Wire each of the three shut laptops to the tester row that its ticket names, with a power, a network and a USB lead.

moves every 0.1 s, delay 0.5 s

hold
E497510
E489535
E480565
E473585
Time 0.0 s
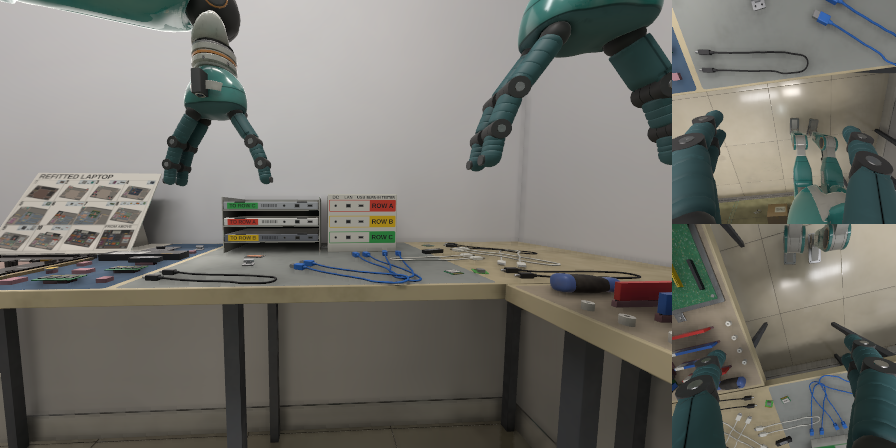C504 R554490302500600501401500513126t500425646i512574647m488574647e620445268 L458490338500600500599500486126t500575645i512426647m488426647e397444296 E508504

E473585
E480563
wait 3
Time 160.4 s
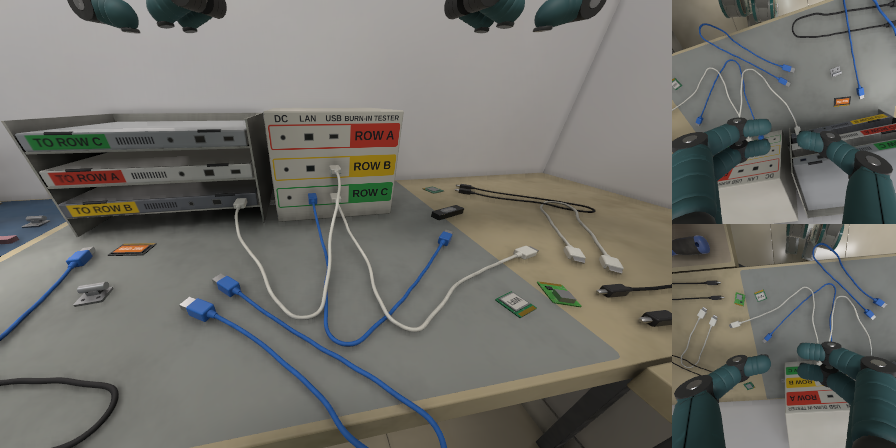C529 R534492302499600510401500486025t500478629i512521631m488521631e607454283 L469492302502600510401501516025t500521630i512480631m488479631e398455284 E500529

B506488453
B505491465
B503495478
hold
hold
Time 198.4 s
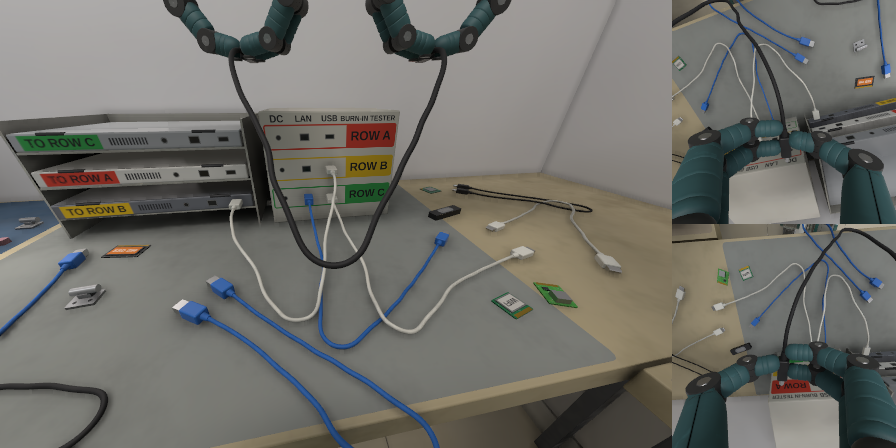C529 R524495316498600506401499484005t500487629i512509630m488510631e594455290 L481495316502600507401501516005t500513629i512491629m488491631e411454291 E500529

hold
hold
hold
hold
hold
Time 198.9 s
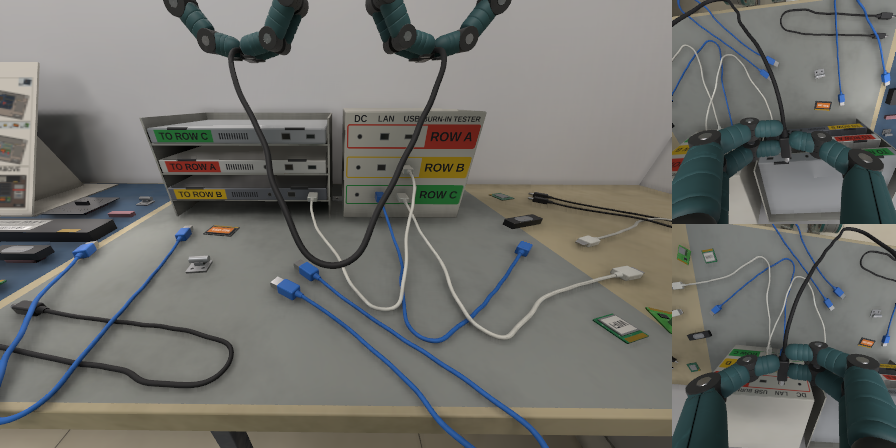C529 R524495316499600507401500484005t500487629i512509630m488510631e595455290 L481495316502600507401501516005t500513629i512491629m488491631e411454292 E500529

R517504495500504500500 L517504496
R534509491500509500500 L534508492
R543511488500511500500 L543510490
R543510488500511500500 L543509490
R541509488500511500500 L541510491
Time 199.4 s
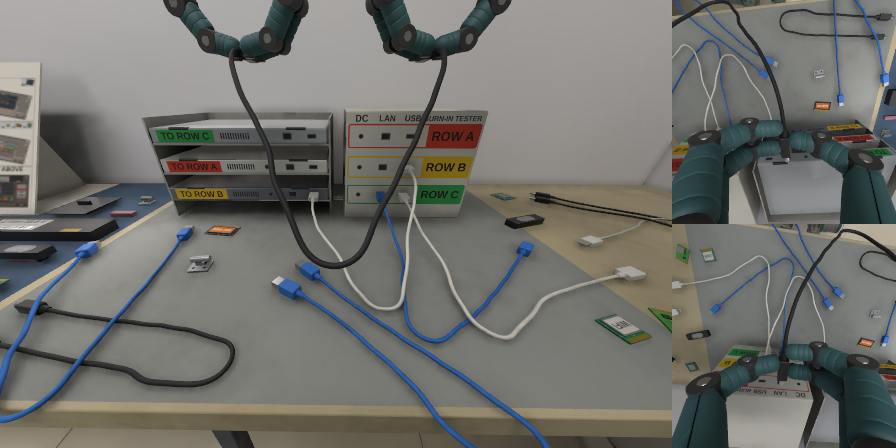C529 R524495316498600507401499484005t500487629i512509630m488510631e594455290 L481495316502600507401500516005t500513629i512491629m488491631e411454291 E500529

R540510489500511500500 L540510491500501499500
R541510489499511499500 L541510491
R538511490499511499500 L539510492e534501503
R528515497500511500500 L529515497500500497500e521505502
R515519505500511500500 L516519505501500494500
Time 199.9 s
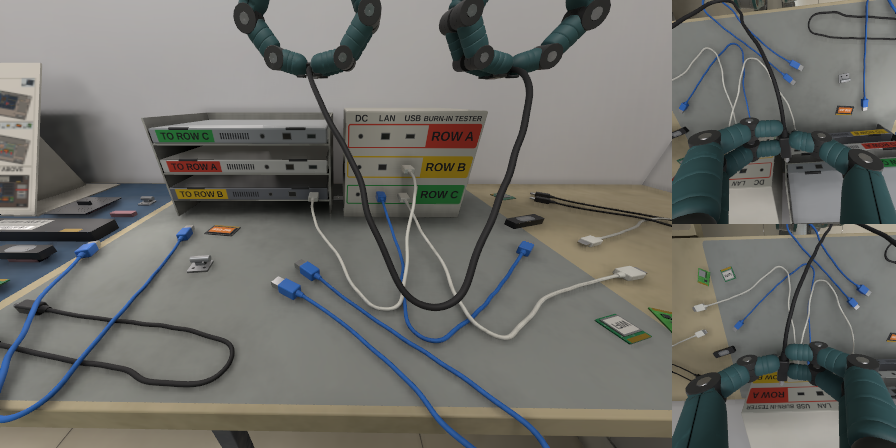C529 R542499311499600507400499501005t500487629i512509630m488510631e609456282 L499499312501600507401500516005t500513629i512491629m488491631e424456296 E500529

R499525515500511500500 L501527514501500490500
R487528524500511499500e487514519 L492530519501500488500
R483532526500512499500e482516523 L487532521501499487500
R484532526501511500500e481517521 L488531520501499487500
R489536523501509500500 L490531518501499489500
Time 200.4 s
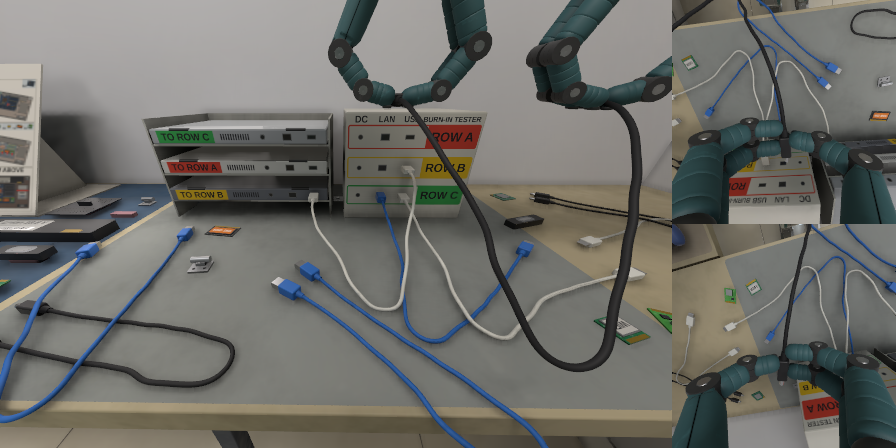C529 R560506307501600507402499521005t500487629i512509630m488510631e624457267 L518506309504600507401503517005t500513629i512491629m488491631e441458299 E500529

R495540520500507500500 L493530515501500492500
R503545517 L497528511
R508548514 L499526509
R508543511 L500524509
R506534507 L500521510
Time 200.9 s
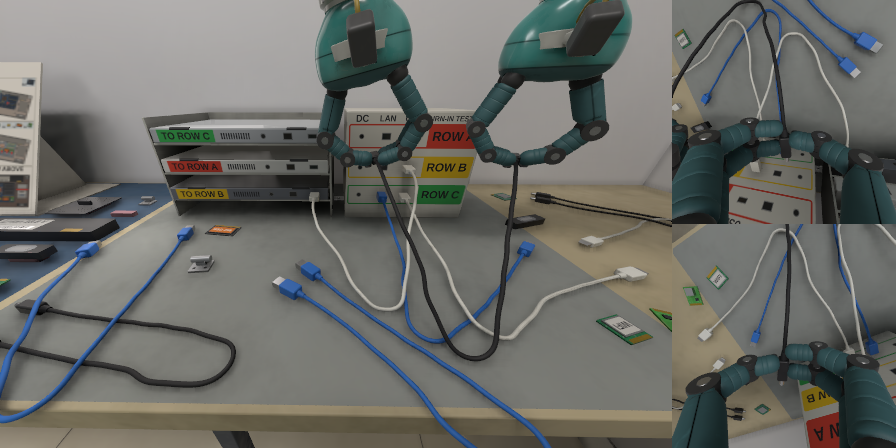C529 R554522319502600507409499541005t500487629i512509630m488510631e618465275 L515522319526596509404524516005t500513629i512491629m488491631e429472298 E500529

R503524504 L500517511
R500516501 L500514511
R500511500 L500511509
R500507500 L500508507
R500504499 L499504504
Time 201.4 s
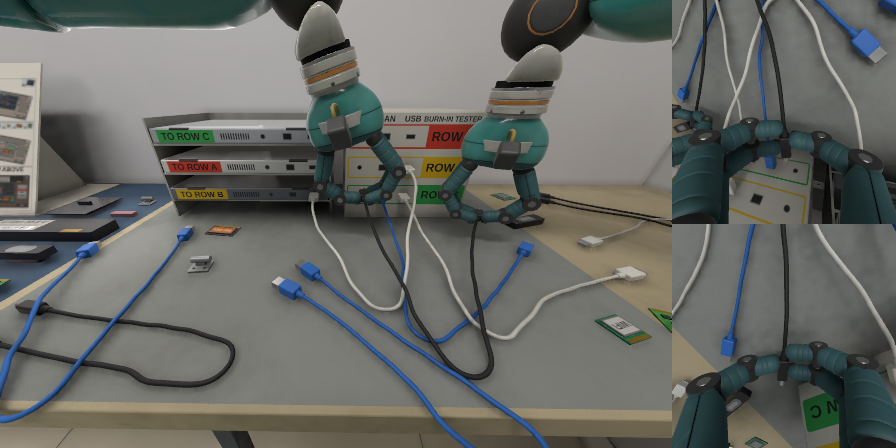C529 R556546327503600506411500545005t500487629i512509630m488510631e614477278 L514536325530595509406529516005t500513629i512491629m488491631e424482296 E500529

hold
hold
hold
L501500506t500487492i500509495m500513493
L501500511500499500500t500485490i500511494m500514492
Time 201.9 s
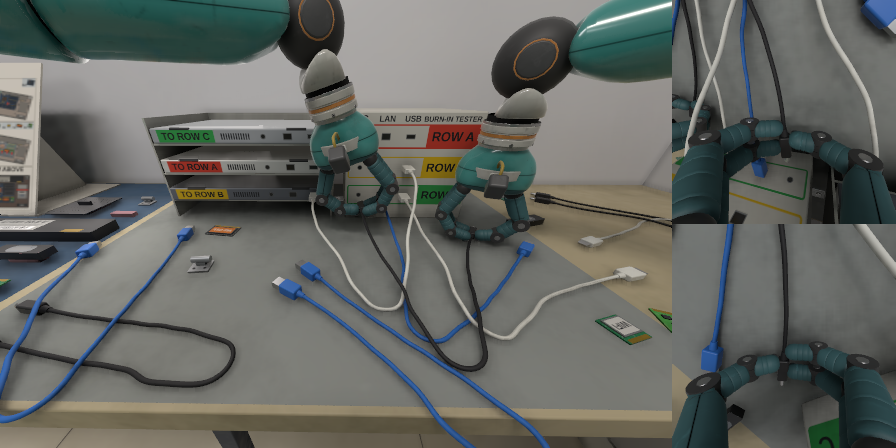C529 R557553328503600506411500545005t500487629i512509630m488510631e613482278 L514542330531595509406529516005t500513629i512491629m488491631e427486296 E500529

L501499513t500484490
L501499512500499500500m500515491
L501500510
L500500508i500511494
hold
hold
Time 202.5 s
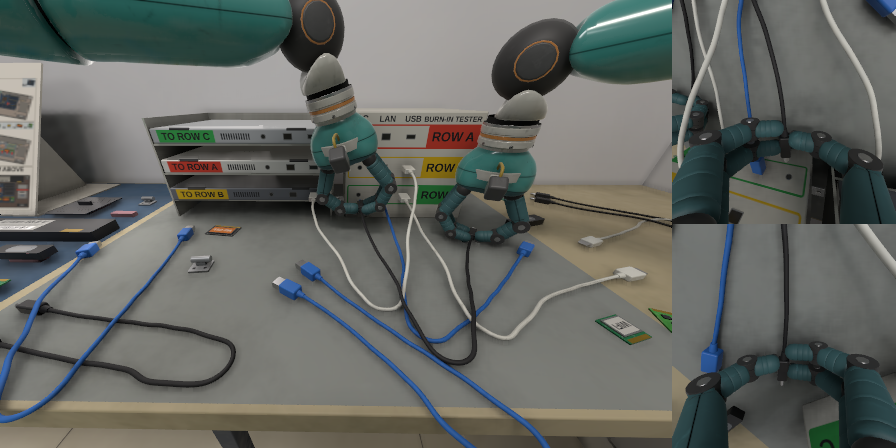C529 R557553328503600506411500545005t500487629i512509630m488510631e613482278 L514542332530595509405529515004t500513629i512492629m488491631e428486296 E500529

L500500500
hold
hold
L499500500500498500500
L499500501500497500500
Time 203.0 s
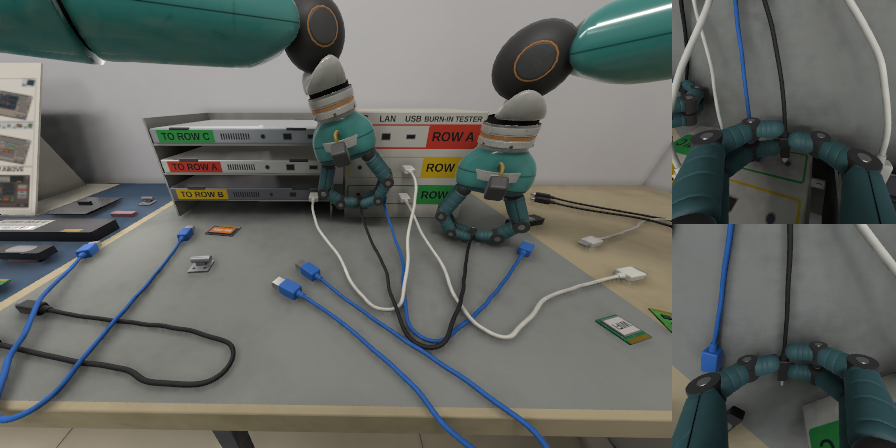C529 R557553328503600506411500545005t500487629i512509630m488510631e613482278 L514542337530595509405529515004t500512629i512492629m488490631e430485296 E500529

L499500503
L500500504
L500500504
L500500504
L500499505
L500499505
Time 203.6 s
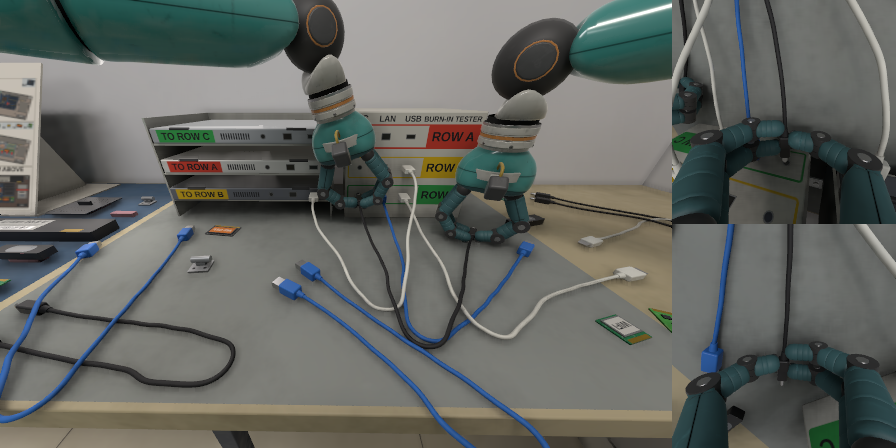C529 R557553328503600506411500545005t500487629i512509630m488510631e613482278 L514542337530595510405529512004t500512629i512492629m488490631e430485296 E500529

hold
hold
Lt500482487i500513492m500518489
L500499504t500480486i500514492m500519489
L500499505t500480485m500519488
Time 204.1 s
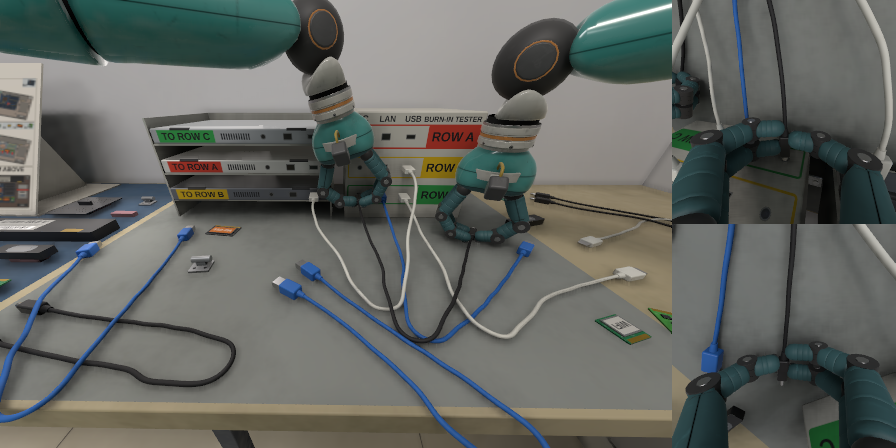C529 R557553328503600506411500545005t500487629i512509630m488510631e613482278 L514542339530595510405529512004t500512629i512492629m488490631e431485297 E500529

L500498506
L500498507t500479485i500514491m500520487
L499498508
hold
hold
hold
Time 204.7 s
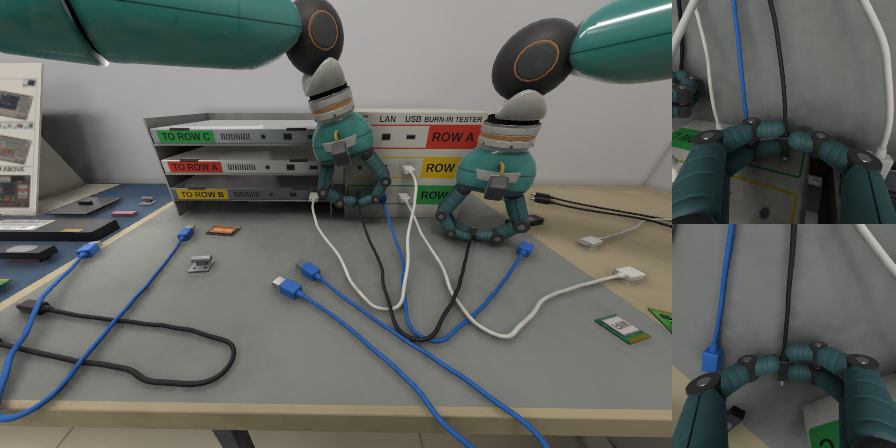C529 R557553328503600506411500545005t500487629i512509630m488510631e613482278 L514542340530595510405529512004t500512629i512493629m488491631e431486297 E500529

hold
L500499506
L500499508
L500499510
L499499510
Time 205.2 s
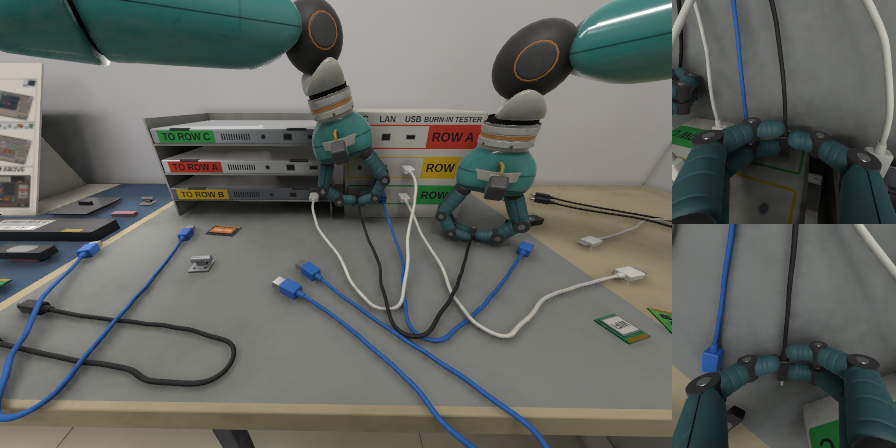C529 R557553328503600506411500545005t500487629i512509630m488510631e613482278 L514542340530595510405529512003t500512630i512493629m488490632e431485297 E500529

L499499510
hold
hold
hold
L500500510
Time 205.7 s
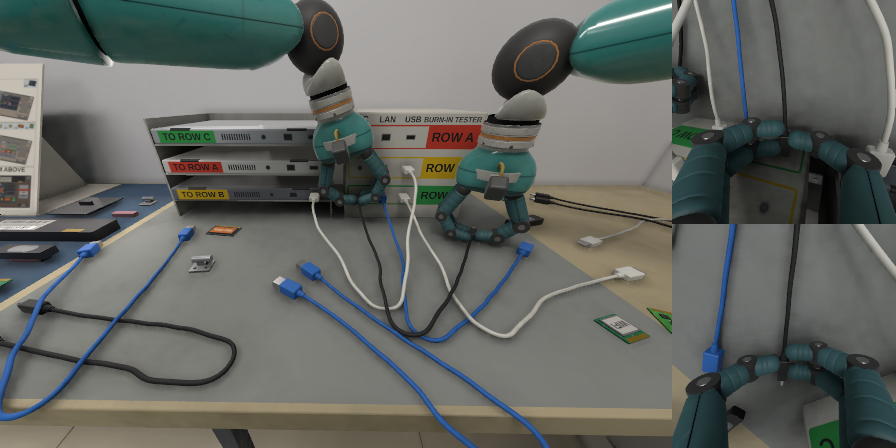C529 R557553328503600506411500545005t500487629i512509630m488510631e613482279 L514542341530595509405529512004t500512630i512492629m488491632e432485297 E500529

L500499511
hold
L499498511
hold
L498498510
L498498510
L498499510
L498500510
L499500510
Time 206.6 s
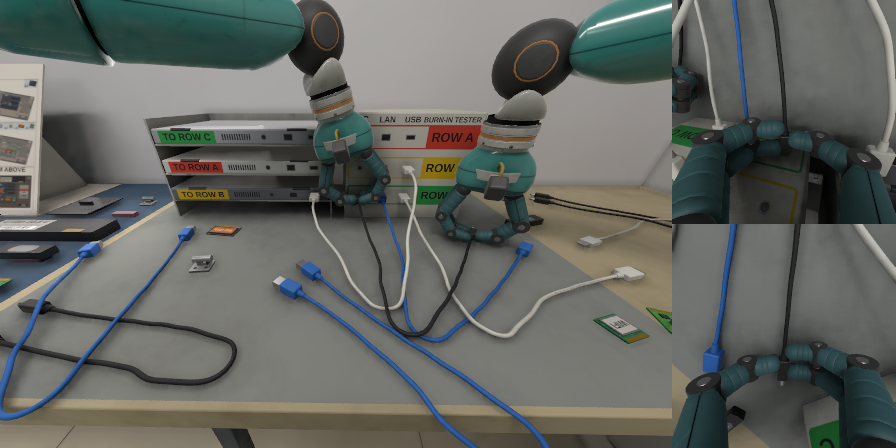C529 R557553328503600506411500545005t500487629i512509630m488510631e613482279 L514542341530595509405529512004t500512630i512492629m488491632e432486297 E500529

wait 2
Rm500492495 L500501506t500481485i500513492m500518488
Rt500503497i500500499m500498497 L500501502t500490492i500504497m500508494e498496501
Rt500497499i500506500m500505499e500496501 Lt500502498i500494501m500496498
Rt500494500i500508501m500508500 L500501502t500506500i500491502m500492499
R500499501t500494501i500508501m500508500 Lt500507500i500490502m500492499
R500499500i500504501m500505500 L500499500t500506501m500493500
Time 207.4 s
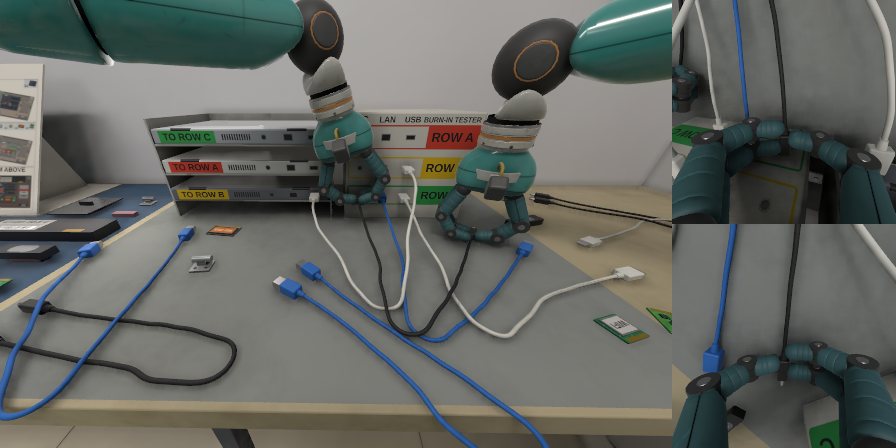C529 R557553328503600506411500545005t500487629i512509630m488510631e613482279 L514542341530595509405529512004t500512630i512492629m488491632e432485297 E500529

R500494499m500502500 L499494498t500502500i500497500m500497500
R500488498 L497488497m500499500
R500484497 L496484496t500499500i500501500m500501500
R499480495t500501500 L497480494
R499469492 L500469490
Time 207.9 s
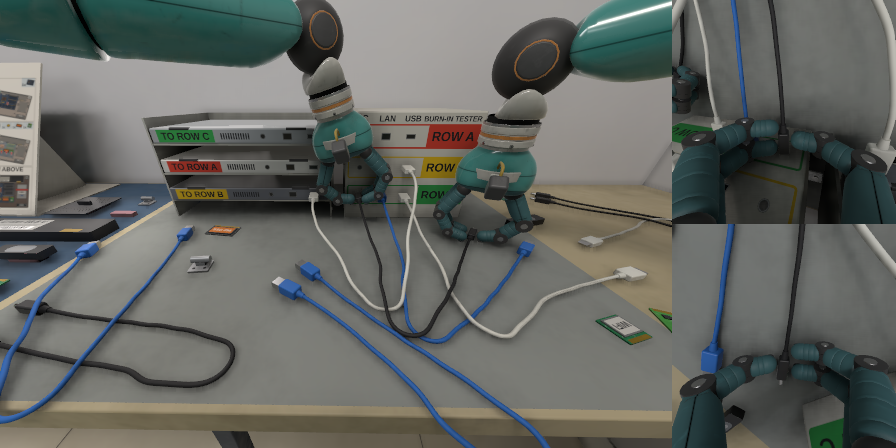C529 R557553328503600506411500545016t500483629i512516630m488516631e613481278 L514542341530595510405529512015t500517629i512485630m488485630e432484297 E500529

R500458489m500499500 L502458485
R500452486 L501453482
R499449485 L498454480499500501500
R496450485500497500500 L485462479499500504500
R490453484500492500500e500476499 L472471476500501506500e478477495
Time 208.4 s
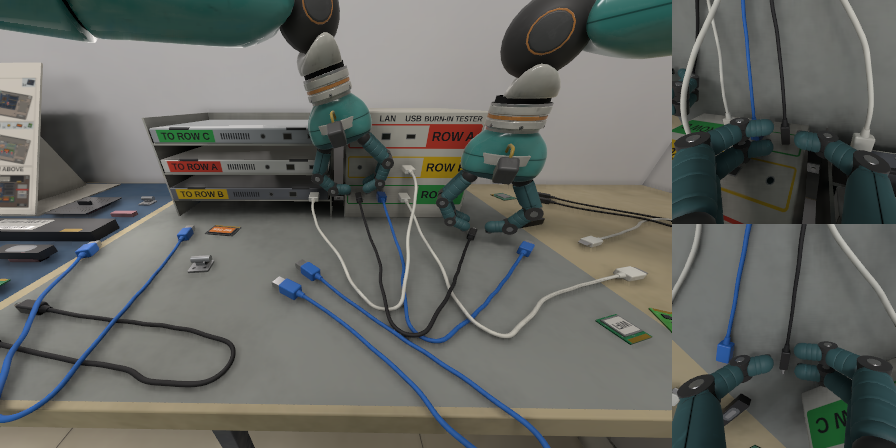C529 R557546326503600506411500545020t500481630i512518631m488518630e614478278 L512536339530595510405529512019t500519629i512482630m488482630e429481297 E500529

R480459481500483499500e494479504 L462478474500501508500e471479492
R471464480501475499500 L457482473499501509500e470482489
R466468480501471500500 L456484474499501509500e469483487
R466470480501472500500 L456484474499501509500
R472477483500477499500 L456485473499501509500
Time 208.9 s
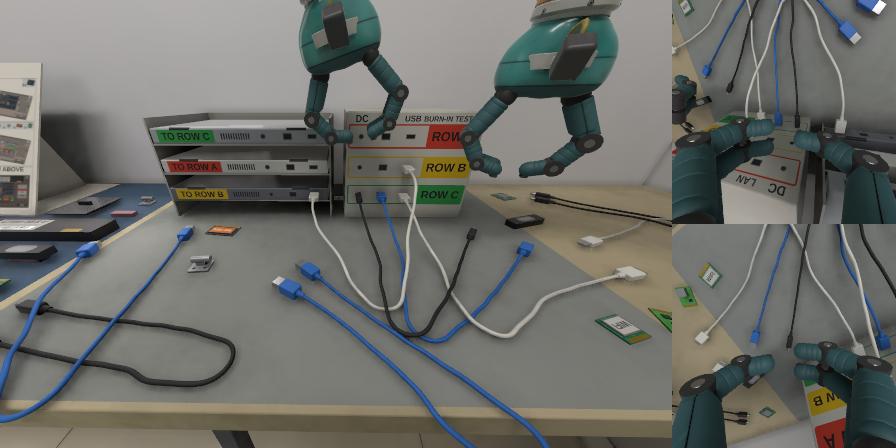C529 R556521319502600507410499543018t500482630i512518631m488517630e618466275 L510513330528596510404526512018t500518629i512483630m488483630e425470297 E500529

R480482489500484500500 L458483474500502509500
R490491494500491500500 L465487479499501508500
L475491485499501506500
L487496493
hold
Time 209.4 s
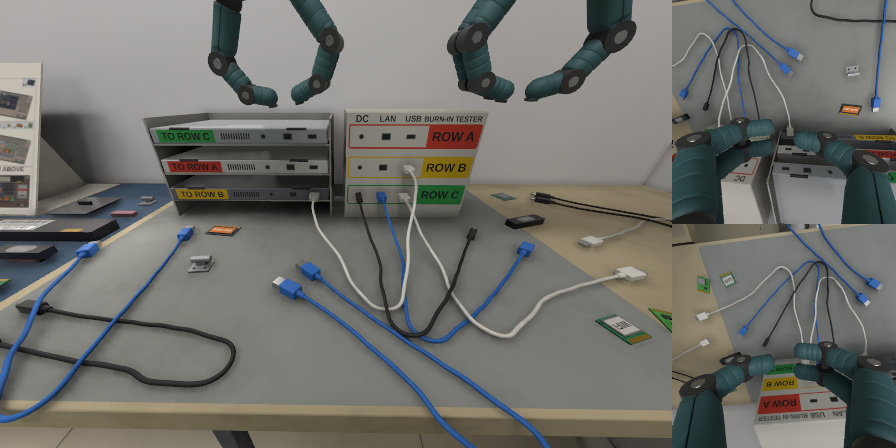C529 R541502308500600510400500501018t500482630i512518631m488517630e612457280 L487503316513599510402511514018t500518629i512483630m488483630e408460291 E500529

L500500500
hold
hold
Lt500506507i500494507m500494507
Lt500523516i500476516m500476516
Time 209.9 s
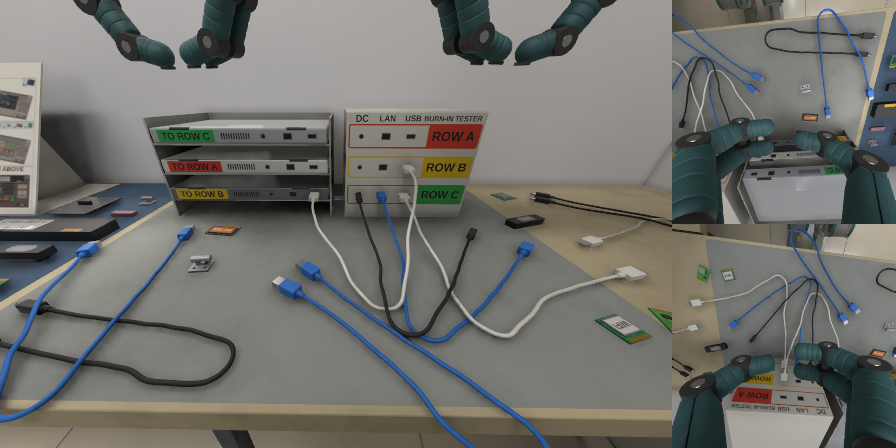C529 R536497305499599510401500485018t500482630i512518631m488517630e608455282 L471497306502599511401500516018t500518629i512483630m488483630e398454284 E500529

Lt500542517i500456517m500456517
Lt500545510i500451509m500451509
Lt500535501
Lt500520498i500482498m500482498
hold
Lt500504499m500498499
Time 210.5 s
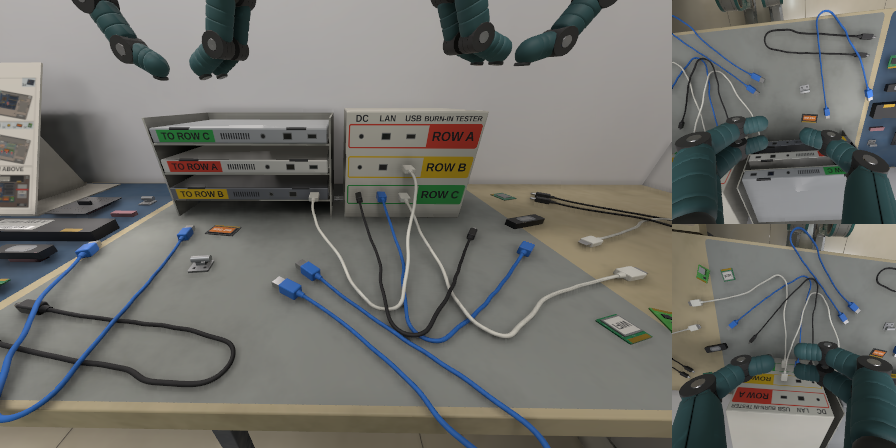C529 R536497305499599510401500486018t500482630i512518631m488517630e608455282 L471497306502599510401500516044t500531641i512470642m488470642e398454284 E500529

Rt500499500m500501500
Rt500493506i500506506m500507506
Rt500476516i500523515m500524516
Rt500460517i500543517m500544517
Rt500455511i500549510m500549510
Rt500465502
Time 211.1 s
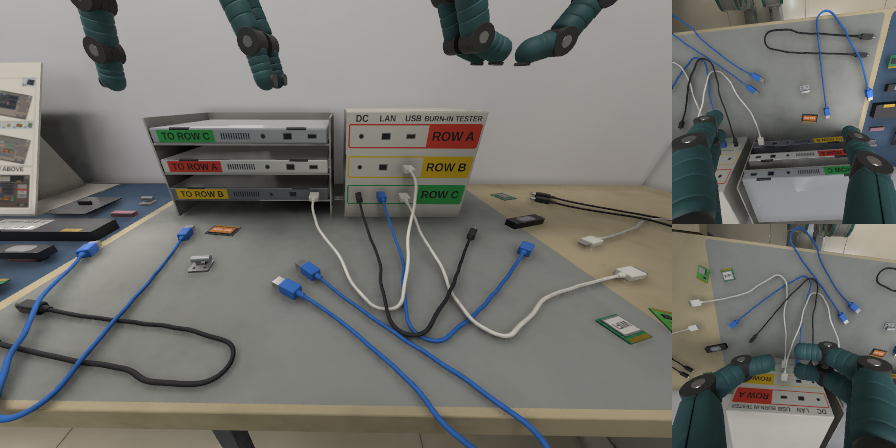C529 R536497305499599510401500486018t500482630i512518631m488517630e608455282 L471497306502599510401500516126t500575646i512426647m488426647e398454284 E500529

Rt500479497i500518497
Ri500506498m500506498
hold
R497502500500498500500t500504500i500497500m500497500 L498500499500498500500t500495500i500505499m500505500
R485514500500489501500t500513500i500488500m500489500 L486503495500487499500t500488500i500512499m500513500
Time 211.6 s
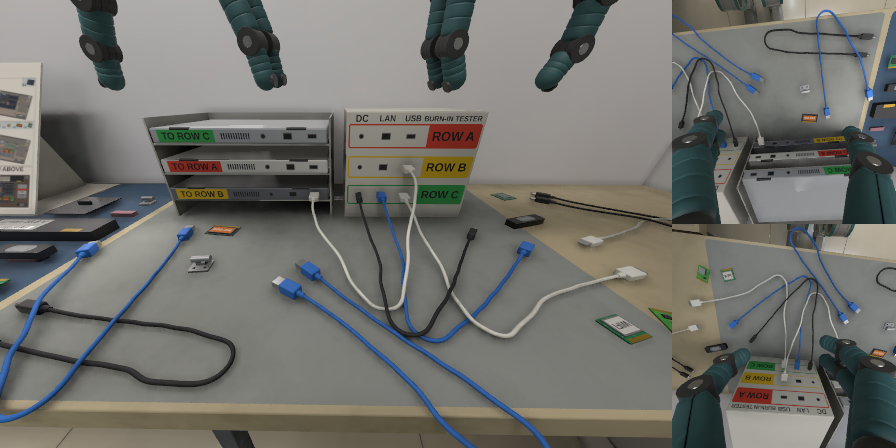C529 R536497305499599510401500486107t500439648i512563649m488563649e608455282 L471497306502599510401500516126t500575645i512426647m488426646e398455284 E500529

R472527500499478501500t500513500m500488500 L472506491500476499500t500488500i500511499
R464533499499473501500t500511499i500490499m500490499 L465507489500470499500t500490500i500511500m500511500
R463533499500473501500t500507499i500490499m500490499 L465507489500469498500t500493500i500512500m500512500
R465533499499472502500t500505500i500489500m500489500 L466507488500469498500t500494500i500512500m500512500
R465533499499472502500t500504500i500488500m500488500 L466507488500470499500t500494500i500512500m500512500
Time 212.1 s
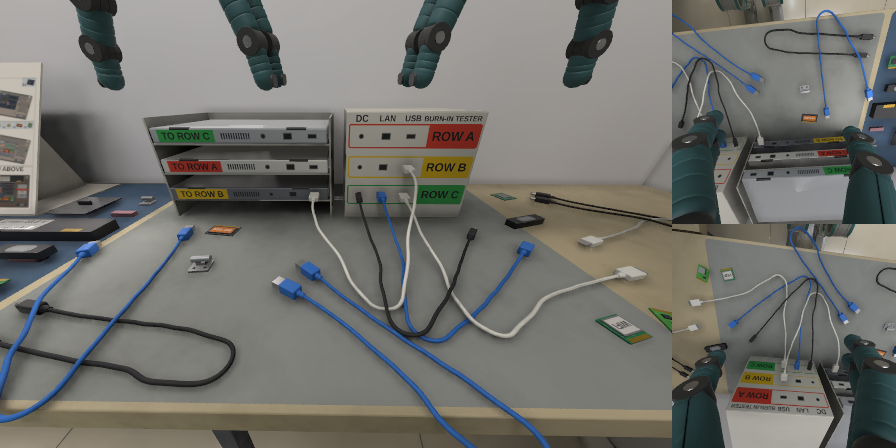C529 R535497305499599510401500485126t500426645i512573647m488573647e607455283 L471497306501599510401500515126t500574646i512427647m488427647e398454284 E500529

R464533499499473501500t500505500i500487500m500488500 L466507488500470499500t500494500i500512500m500512500e476492467
R464534499499473501500t500507500i500488500m500488500 L467507489500471499500t500493500i500512500m500512500
R466535499499477501500t500508500i500488500m500488500 L480504493500482500500t500492500i500512500m500512500
R470535500500482501500t500509500i500488500m500488500e474518506 L493502497500494500500t500491500i500512500m500512500
R478528500500489501500t500509500i500488500m500488500 Lt500491500i500512500m500512500
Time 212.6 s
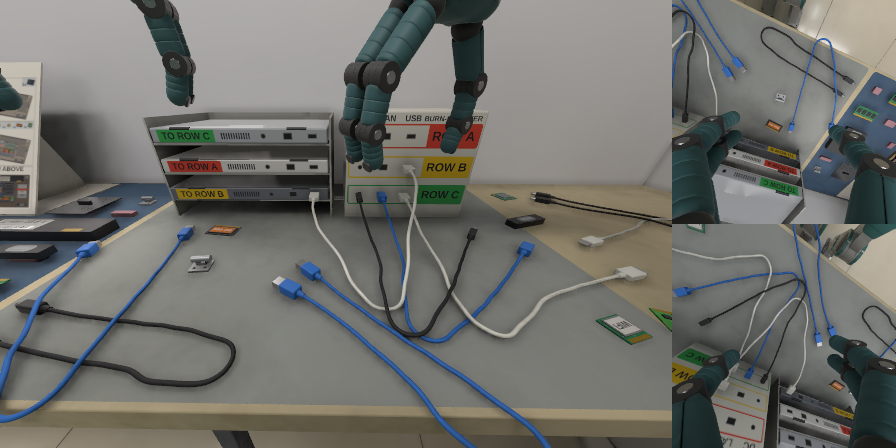C529 R518514305493600506418498442096t500442645i512555646m488555647e596467291 L454501301499599511407503464095t500559646i512446647m488447647e384454272 E500529

R487520500500495501500t500509500i500488500m500488500 Lt500491500i500512500m500512500
R493511500t500509500i500488500m500488500 Lt500491500i500512500m500511500
Rt500512500i500489500m500488500 Lt500489500i500505500m500505500
Rt500512500i500495500m500495500 Lt500488500i500505500m500504500
Rt500512500i500496500m500495500 Lt500488500
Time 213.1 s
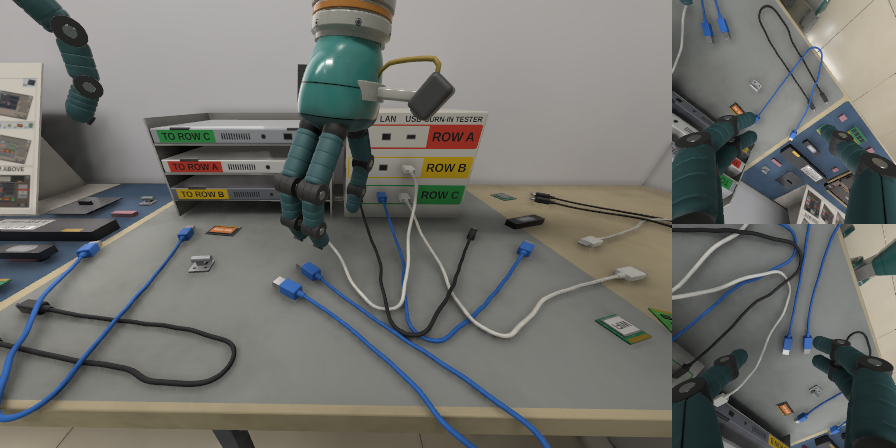C529 R498534305490600500453496412066t500453645i512536647m488536647e578479296 L441504296496599510427504432065t500547646i512465647m488465647e375451259 E500529

Rt500512500 Lt500496499i500503499m500504499
Rt500502499i500496499m500496499 Lt500486496i500512497m500512497
Rt500506498i500493498m500493498 Lt500496499i500502500m500502500
Rt500501500i500499500m500499500 Lt500484495i500510497m500509497
Rt500508499i500497499m500496499 Lt500500501i500497501m500497501
